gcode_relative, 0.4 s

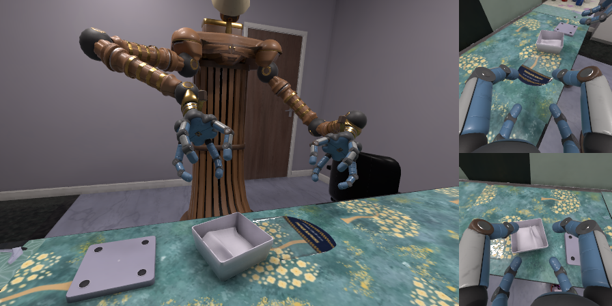R 804 -275 200, 77 8 -63, -36 -75 -55, 100, tips 0 -60 179, 60 0 179, 0 60 179, -60 0 179. L 791 132 148, 41 -72 -56, -41 -70 59, 99, tips 0 59 179, 60 0 179, 0 -60 179, -60 0 179. Camera 1316 -380 365, -92 30 -24, 30 95 4

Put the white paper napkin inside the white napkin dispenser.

M2
